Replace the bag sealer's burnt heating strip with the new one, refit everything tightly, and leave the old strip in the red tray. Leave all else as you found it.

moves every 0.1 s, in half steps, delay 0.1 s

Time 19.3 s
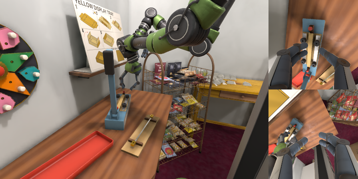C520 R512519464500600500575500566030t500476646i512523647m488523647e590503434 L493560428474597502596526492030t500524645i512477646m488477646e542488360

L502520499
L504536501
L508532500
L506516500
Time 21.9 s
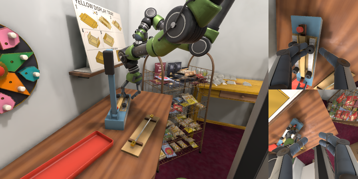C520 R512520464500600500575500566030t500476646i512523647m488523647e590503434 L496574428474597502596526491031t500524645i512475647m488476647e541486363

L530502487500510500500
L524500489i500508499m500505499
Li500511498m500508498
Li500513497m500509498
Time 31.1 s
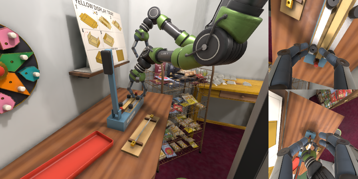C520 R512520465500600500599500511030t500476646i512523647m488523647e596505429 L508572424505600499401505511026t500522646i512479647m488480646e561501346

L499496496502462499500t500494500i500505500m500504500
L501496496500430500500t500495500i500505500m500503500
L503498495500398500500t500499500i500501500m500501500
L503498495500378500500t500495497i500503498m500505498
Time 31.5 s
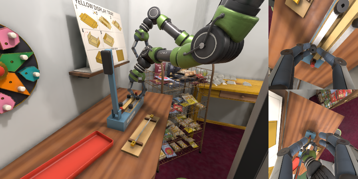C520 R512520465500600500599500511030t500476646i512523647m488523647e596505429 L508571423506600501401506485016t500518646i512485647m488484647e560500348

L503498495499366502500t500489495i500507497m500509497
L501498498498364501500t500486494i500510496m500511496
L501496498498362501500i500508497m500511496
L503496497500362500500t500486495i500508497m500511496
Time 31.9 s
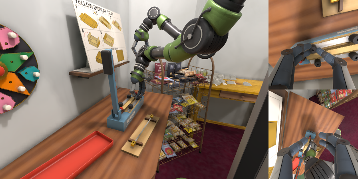C520 R512520465500600500599500511030t500476646i512523647m488523647e596505429 L508572423503600504441506420013t500517645i512487645m488486646e555494358

L503496497500362500500
L501498498500362500500t500487495
L501498498500362500500
L501498498500362500500
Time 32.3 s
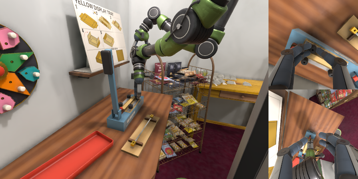C520 R512520465500600500599500511030t500476646i512523647m488523647e596505429 L508572423499600506518506402013t500516645i512487645m488486646e548487366

L501498498499362498500
L501498498499362498500
L501498498500362500500
L501498498502362499500
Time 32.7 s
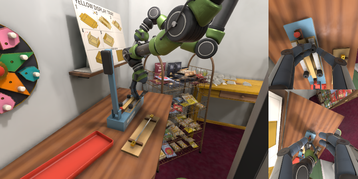C520 R512520465500600500599500511030t500476646i512523647m488523647e596505429 L509571424495600502583505445013t500516645i512487645m488486646e543485365

L501498498502360499500
L499498498502360499500
L499498498502360501500
L499498498502360501500
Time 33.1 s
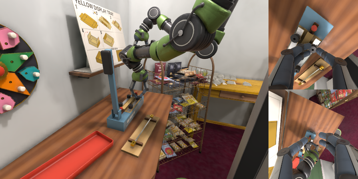C520 R512520465500600500599500511030t500476646i512523647m488523647e596505429 L509571424495600497597506523013t500516645i512487645m488486646e545492356

L499498496502360501500
L499498496502360501500
L499498496502360501500
L501500496503362503500
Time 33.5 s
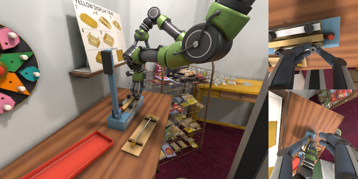C520 R512520465500600500599500511030t500476646i512523647m488523647e596505429 L508571424498600493549507587012t500516645i512487645m488486646e552499346

L501498496503364503500
L501498496503386503500
L501498498503428503500
hold
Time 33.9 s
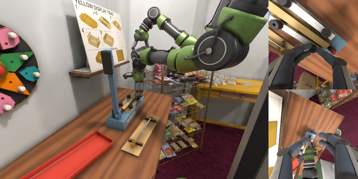C520 R512520465500600500599500511030t500476646i512523647m488523647e596505429 L508571424503600494478507597012t500517645i512487645m488486646e559502340

hold
hold
hold
L501498498500500500500
hold
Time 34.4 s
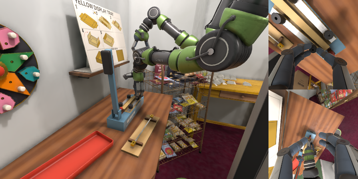C520 R512520465500600500599500511030t500476646i512523647m488523647e596505429 L508571424503600494470506595012t500516645i512487645m488486646e560503339

hold
hold
L501498498501510504500t500488495i500506498
L501498498501524504500t500494498i500503499m500504498
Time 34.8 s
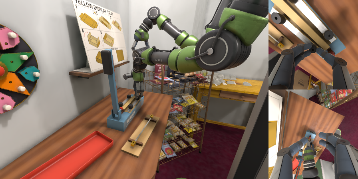C520 R512520465500600500599500511030t500476646i512523647m488523647e596505429 L508571424503600494470507595012t500516645i512487645m488486646e560503339

L503498497501552504500t500501500i500499500m500499500
L503500497501580502500t500502500i500498500m500498500
L503500497502604501500t500503500i500497500m500497500
L501498498502620499500t500503500i500496500m500496500
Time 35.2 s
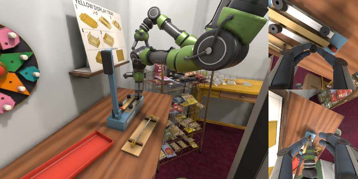C520 R512520465500600500599500511030t500476646i512523647m488523647e596505429 L508571424500600493502507600017t500519645i512485646m488485646e559502340

L502498499502628499500i500497500m500497500
L502496499502632499500
L502498499502632499500i500498500m500497500
L501498498501632498500i500498500
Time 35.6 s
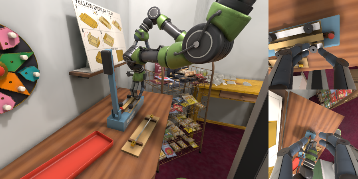C520 R512520465500600500599500511030t500476646i512523647m488523647e596505429 L508572424495600495569506572022t500522645i512482646m488482646e552499345

L503498497499632498500i500497501
L503496497499632498500
L503496497499632498500
L501496498499632498500t500501500
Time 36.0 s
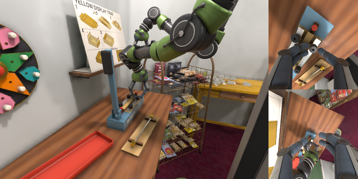C520 R512520465500600500599500511030t500476646i512523647m488523647e596505429 L508572424494600500600506502025t500522645i512480646m488479646e545492355

L501496496499632498500
L503496495498632501500
L503498495498632501500
L503498497498632501500
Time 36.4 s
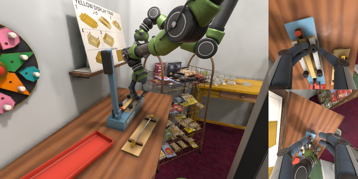C520 R512520465500600500599500511030t500476646i512523647m488523647e596505429 L508571423496600504572506431026t500522645i512479646m488479646e543486364

L501498496498632499500
L501498496498632499500
L501498496500632500500
L501498496500632500500
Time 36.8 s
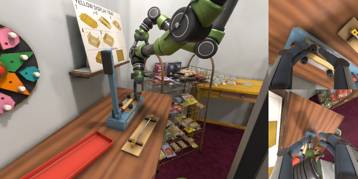C520 R512520465500600500599500511030t500476646i512523647m488523647e596505429 L508572423500600505503505400026t500523645i512479646m488479646e547486367

L499498498500632500500
L499498498498632501500
L499498498499632502500
L501498498501632502500
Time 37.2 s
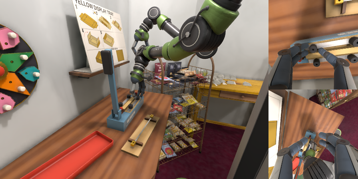C520 R512520465500600500599500511030t500476646i512523647m488523647e596505429 L508571424504600504432506427026t500523645i512479646m488479646e554492360

L501498496501632502500
L501498498501632502500
L501498498501632502500
L499498498501630502500
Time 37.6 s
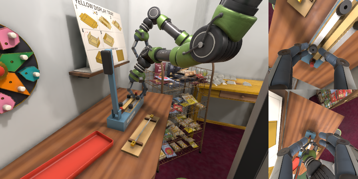C520 R512520465500600500599500511030t500476646i512523647m488523647e596505429 L508571424506600500400506496026t500523645i512479646m488479646e560499349

L499498498500628500500
L500498500502622501500
L500498500502590501500
hold
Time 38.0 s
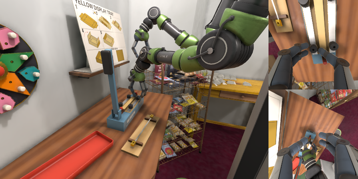C520 R512520465500600500599500511030t500476646i512523647m488523647e596505429 L508571424504600496424506565026t500523645i512479646m488479646e562502341

hold
L499498498
hold
hold
Lt500496500i500505500m500504500
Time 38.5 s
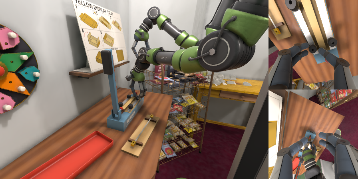C520 R512520465500600500599500511030t500476646i512523647m488523647e596505429 L508571424503600496433505574026t500523645i512479646m488479646e562503339

L503498497
Lm500504500
Lt500496500i500505500m500504500
Lt500496500m500504500
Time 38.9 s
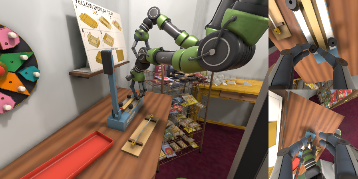C520 R512520465500600500599500511030t500476646i512523647m488523647e596505429 L508571424503600496433505574017t500518645i512485647m488484646e562503339

Lt500501500i500501500m500499500
Lt500497499i500502499m500502499
Lt500493497i500505498m500505498
Lt500489496i500507497m500507498
Lm500506498
L501498498500490500500i500507497m500506498
L501500498500466500500
L501500498500436500500
L503500495500404500500
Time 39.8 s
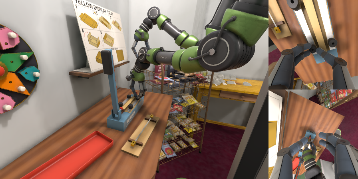C520 R512520465500600500599500511030t500476646i512523647m488523647e596505429 L508571424504600496428506570013t500516645i512486646m488486646e562503340

L503500495500380500500
L503500495501368502500
L501498498499364502500
L501498498499362502500
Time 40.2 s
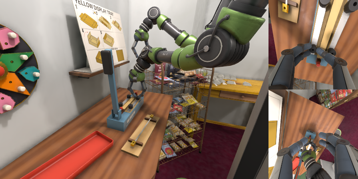C520 R512520465500600500599500511030t500476646i512523647m488523647e596505429 L508571424506600499401506514013t500517645i512487645m488486646e561501345

L503498497499362502500
L503500497498362501500
L503500497498362501500
L503498497498362501500
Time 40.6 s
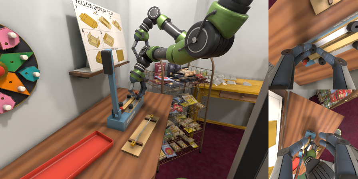C520 R512520465500600500599500511030t500476646i512523647m488523647e596505429 L508571423504600504421505439013t500517645i512487645m488486646e556495356

L503498497498364501500
L503498497499364498500
L503498497499364498500
L501498498499362498500
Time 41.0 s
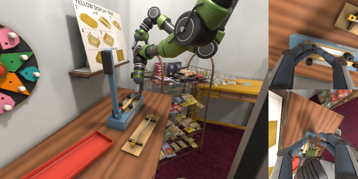C520 R512520465500600500599500511030t500476646i512523647m488523647e596505429 L508571423500600505489505401013t500517645i512487645m488486646e549488365

L504500499499362498500
L502500499499362498500i500505499m500506498
L502500499502362499500
L502498499502362499500
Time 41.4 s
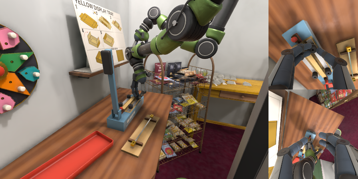C520 R512520465500600500599500511030t500476646i512523647m488523647e596505429 L509571424496600503564506424013t500517645i512487645m488486646e543485366

L502500499502362499500
L502500499501362498500
L500500500504362499500
L499500498504362499500
